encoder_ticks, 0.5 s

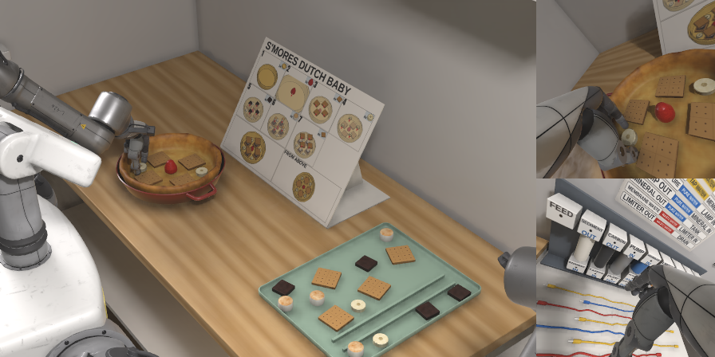R joints 64 71 -38 81 -115 80 -145, 713 -408 238, 0 0 -100, 97 -26 0, 104, tips 9 -10 133, 25 112 135, 7 113 135, -11 113 131. L joints 47 108 -91 111 37 -40 107, 461 698 32, 0 0 -100, -61 -79 0, 20, tips 14 -26 134, 16 -76 136, 7 -47 80, -10 -43 71. Torso joints 688. Base. Camera -81 -942 1163, 39 72 -57, 87 -48 -1
2774,2857,1610,2971,734,2957,401,104,9,-10,133,25,112,135,7,113,135,-11,113,131,2582,3280,1011,3312,2473,1595,3269,20,14,-26,134,16,-76,136,7,-47,80,-10,-43,71,688,0,0,2048

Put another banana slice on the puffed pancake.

2773,2857,1611,2972,734,2957,401,104,9,-10,133,25,112,135,7,113,135,-11,113,131,2598,3303,1029,3333,2514,1576,3231,19,14,-26,134,16,-75,135,7,-47,80,-10,-43,71,688,0,0,2048
